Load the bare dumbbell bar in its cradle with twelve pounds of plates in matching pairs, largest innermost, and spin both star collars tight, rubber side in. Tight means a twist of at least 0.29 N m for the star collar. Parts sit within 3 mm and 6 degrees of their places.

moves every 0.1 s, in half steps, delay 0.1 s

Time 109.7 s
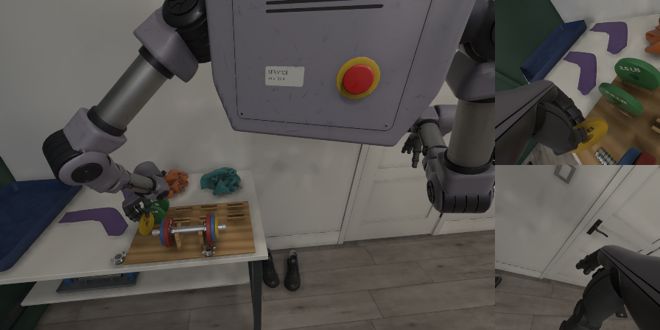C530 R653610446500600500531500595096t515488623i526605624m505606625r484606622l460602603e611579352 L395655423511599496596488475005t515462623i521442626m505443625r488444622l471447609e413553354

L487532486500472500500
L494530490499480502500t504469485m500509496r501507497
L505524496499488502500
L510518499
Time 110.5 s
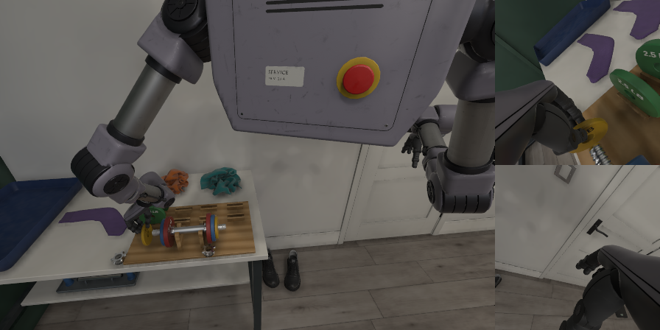C530 R653610446500600500531500595096t515488623i526605624m505606625r484606622l460602603e611579352 L394666419512599499599488498005t515463623i521442626m505443625r488444622l471447609e422563356

hold
hold
L508498502500498504500
L517498503500496507500i498526487
L522498501499494506500
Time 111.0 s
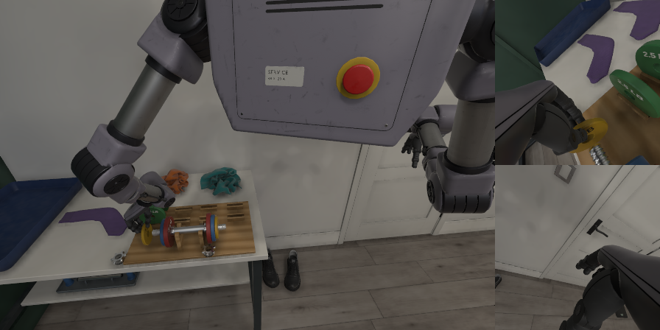C530 R653610446500600500531500595096t515488623i526605624m505606625r484606622l460602603e611579352 L394665419510599499599490498005t515463623i521442626m505443625r488444622l471447609e423563356

L516498500500496504500
L512498503
L515498502
L515496502
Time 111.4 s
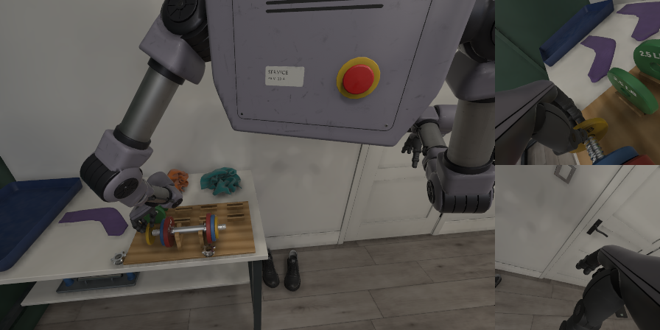C530 R653610446500600500531500595096t515488623i526605624m505606625r484606622l460602603e611579352 L398666420507600499600493501005t515463623i521442626m505443625r488445622l471447609e426566355

L512496500
L506498501
hold
hold
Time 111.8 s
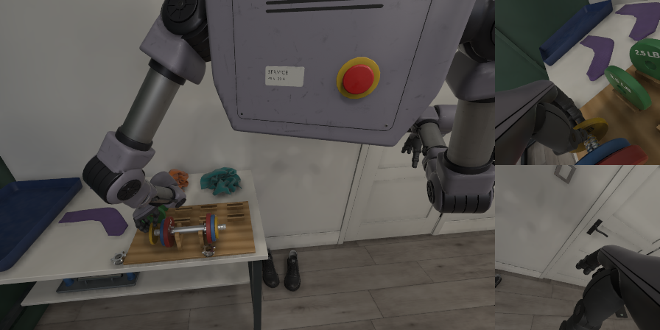C530 R653610446500600500531500595096t515488623i526605624m505606625r484606622l460602603e611579352 L401665420507600499600493501005t515463624i521442626m505443625r488445622l471447609e427566355

Lt504470486
hold
L503496499
L504500500t502476490i498520491m500506497r500505498
L504500500t501492497i499507497m500502499r500502499
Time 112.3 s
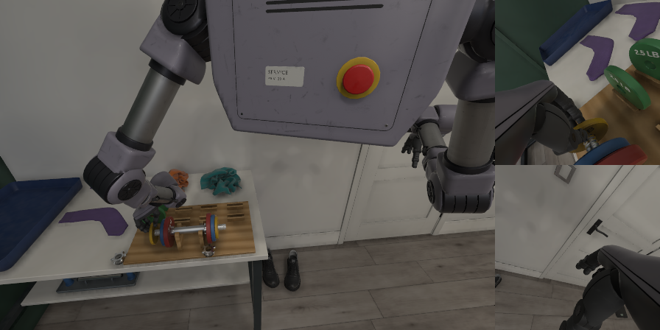C530 R653610446500600500531500595096t515488623i526605624m505606625r484606622l460602603e611579352 L401665420507600499600493501005t515463624i521443626m505443625r489445622l471447609e428567355

L503498499t500501500i500499500m500499500r500499500
L501498498l500499500
Li500499500m500499500r500499500l500498500
L498498499t500500499m500499500r500499500
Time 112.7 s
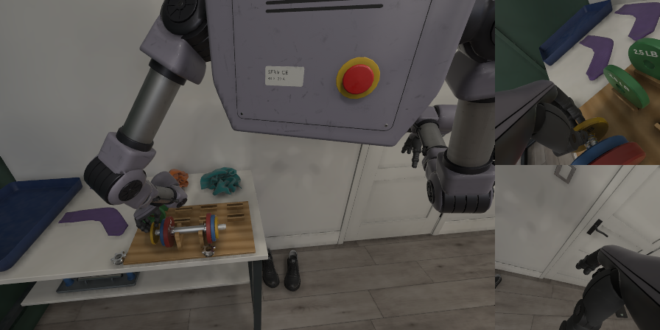C530 R653610446500600500531500595096t515488623i526605624m505606625r484606622l460602603e611579352 L402665420507600499600493501009t515465624i522441626m505442625r488443622l471447609e428567355

L498494499t500502500i500498500m500497500r500497500l499496500
L497484501500498496500t500505500i501495499m500495500r499493500l499494500
L497474501500496488500i500496500m500497500l499494500
L494476499500494479500t500502501i500498500r500497500l499493500
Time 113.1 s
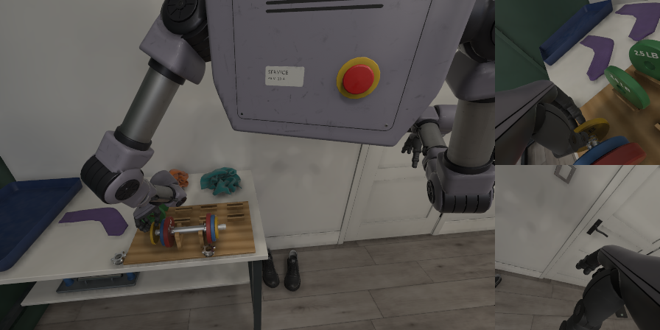C530 R653610446500600500531500595096t515488623i526605624m505606625r484606622l460602603e611579352 L402664420507600499600493501012t515467624i522439626m505440625r488441622l470444609e426565354

L494484499501492470500
L496488500502492469500t500499500
L497488501501494470500
L496492500502496476500
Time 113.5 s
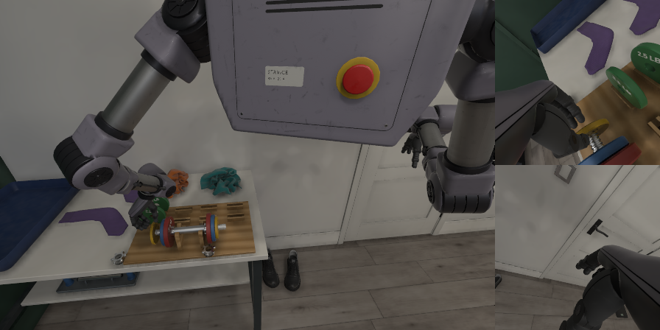C530 R653610446500600500531500595096t515488623i526605624m505606625r484606622l460602603e611579352 L402660420527596502596473507018t515470625i522436626m505437625r488437622l468436609e415556355

L496494500502496485500i500501499
L498496499501498491500
hold
hold
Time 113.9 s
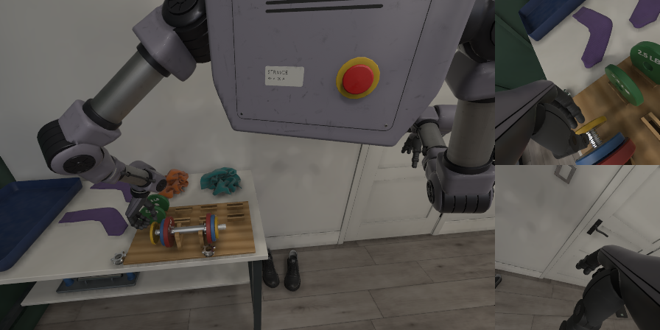C530 R653610446500600500531500595096t515488623i526605624m505606625r484606622l460602603e611579352 L402658420539592504592461509017t515469624i522437625m505437625r488437622l468436609e409549357

hold
Lt500504500i500496500m500496500r500496500l499497500
Lt500507500i501493500m500493500r499493500l499493500
Lt500510500i501490500m500490500r499490500l498491500
Lt500511500i501489500m500489500r499490500l498490500
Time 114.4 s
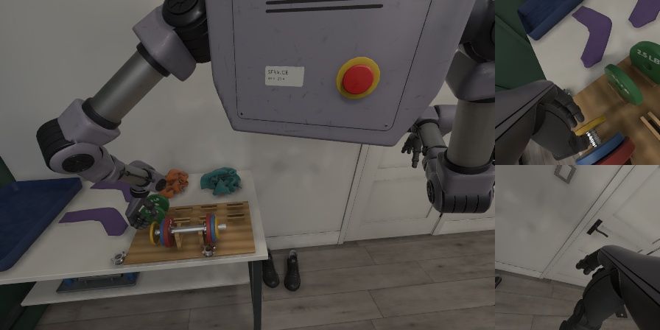C530 R653610446500600500531500595096t515488623i526605624m505606625r484606622l460602603e611579352 L402658420539592504592461509024t515472624i522434625m505434625r488434622l468433609e409549358

Lt500511500i501489500m500489500r499489500l498490500
Lt500511500i501489500m500489500r499489500l498490500
Lt500512500i501489500m500489500r499489500l498489500
Lt500512500i501489500m500489500r499489500
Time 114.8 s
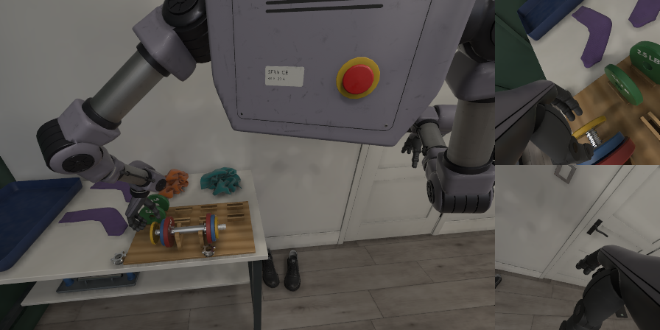C530 R653610446500600500531500595096t515488623i526605624m505606625r484606622l460602603e611579352 L402658420539592504592461509051t515486624i523420625m505420625r486420622l465420609e409549358

Lt500512500i501489500m500489500r499489499l499494499
L505502499t500511500i501489500m500489500r499489499l499494498
L530504497t500511500i501491501m500489500r499489500l498492497
L548510493t500510499i501490500m500489500r499492500l498492497
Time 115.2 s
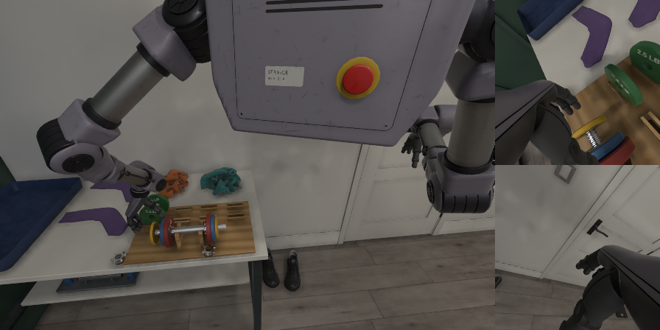C530 R653610446500600500531500595096t515488623i526605624m505606625r484606622l460602603e611579352 L402658420539592504592461509076t515499624i525408625m505408626r485408622l463411609e409550357

L544524496t500508499i501493499m500491500r499493500l499493497
L529530498r499494500l499495498
L522520501r500496500l499496498
L522506501
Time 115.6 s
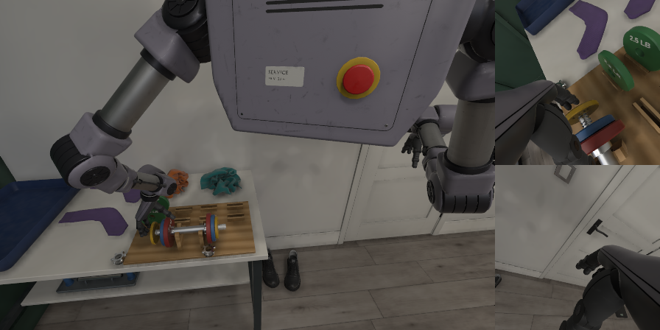C530 R653610446500600500531500595096t515488623i526605624m505606625r484606622l460602603e611579352 L410663419539592504592461509096t515512623i526395625m505394626r484395622l461400604e416557354

L522500501
L526500503m500501500
L527500504
L526500503
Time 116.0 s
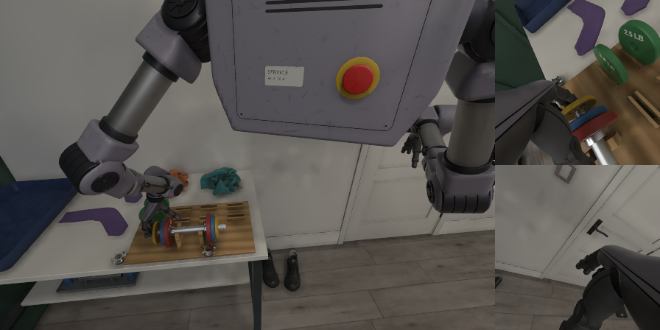C530 R653610446500600500531500595096t515488623i526605624m505606625r484606622l460602603e611579352 L415663419539592504592461509096t515512623i526394624m505393625r484394622l460398603e420560353

L520502502
L516502500m500502500
L515500502
L513500501
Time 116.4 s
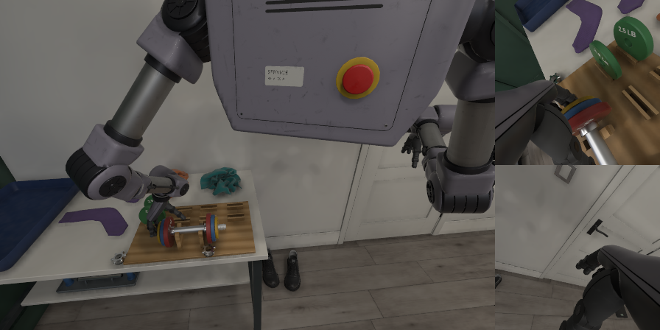C530 R653610446500600500531500595096t515488623i526605624m505606625r484606622l460602603e611579352 L420663420539592504592461509096t515512623i526394624m505393625r484394622l460398603e422562352

L511500502i500503501m500503500
hold
Li499505502m500505501
Li499506502r500502501
Li499507502m500506501r500503501
L506500501m500507501
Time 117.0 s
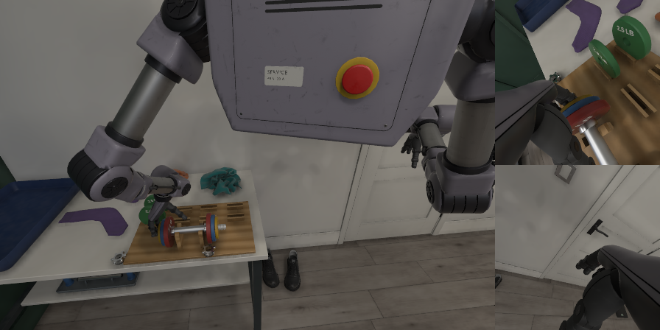C530 R653610446500600500531500595096t515488623i526605624m505606625r484606622l460602603e611579352 L421663420538592504592461509096t515512623i526391623m505391624r484392621l460398603e423562352

L496492500i499507502
L484482500i499508502m500507501r500503501
L481460501m500506501r500502500
L486440501i499506502m500503501r500499500
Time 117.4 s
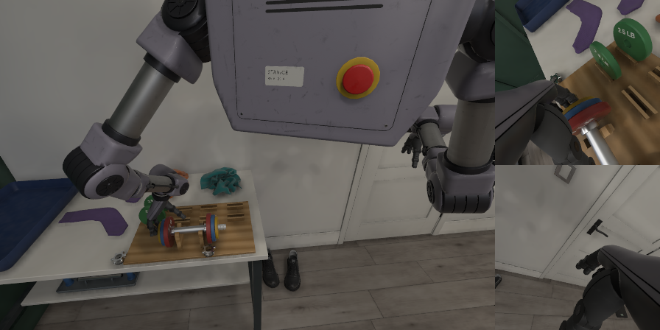C530 R653610446500600500531500595096t515488623i526605624m505606625r484606622l460602603e611579352 L420662420539592504592461509096t515512623i526395624m505394625r484394622l460398603e420560352

L491438499i500499500m500497500
L497446498i500495499m500496500
L500462500i501494499
L500476500m500498500
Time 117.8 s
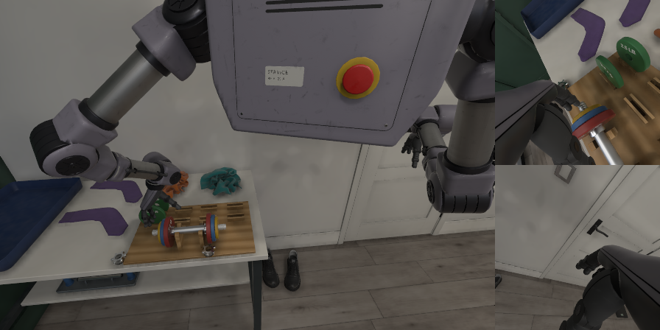C530 R653610446500600500531500595096t515488623i526605624m505606625r484606622l460602603e611579352 L417650420539592504592461509096t515512623i525400626m505397626r484394622l460398603e408547354

L500490500
hold
L500500500
hold
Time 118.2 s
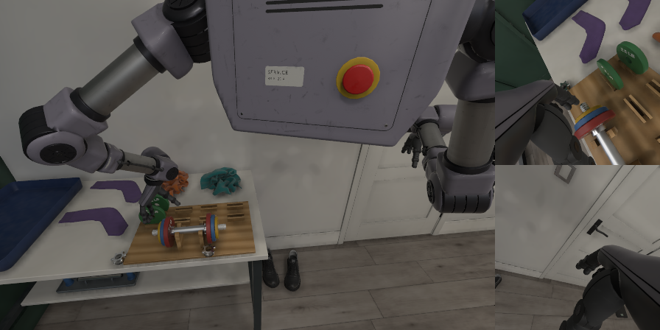C530 R653610446500600500531500595096t515488623i526605624m505606625r484606622l460602603e611579352 L417646420539592504592461509096t515512623i526396625m505394626r484394622l460398603e405543355

hold
Lm500504500r500501500
Lm500522496r501515501l501504502
Lm500549481r504548490l506526506
Lm500555457r505560465l512557491
Lm500535457r503546449l511558461
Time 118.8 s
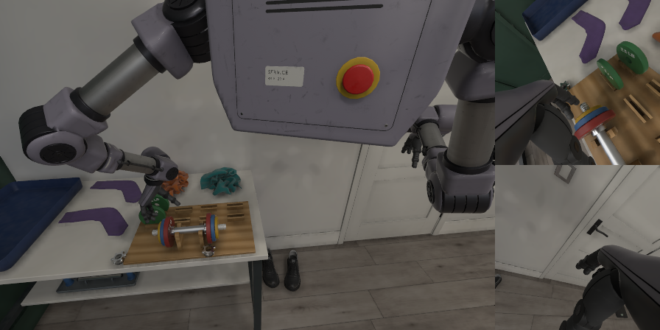C530 R653610446500600500531500595096t515488623i526605624m505606625r484606622l460602603e611579352 L417646420539592504592461509083t515512623i526396625m505433614r487429619l464416609e405543355

Lm500513473r501519459l506533454
Lm500503491r500504481
Lm500501495r500501493l500500490
Lm500500496r500499495l500500495
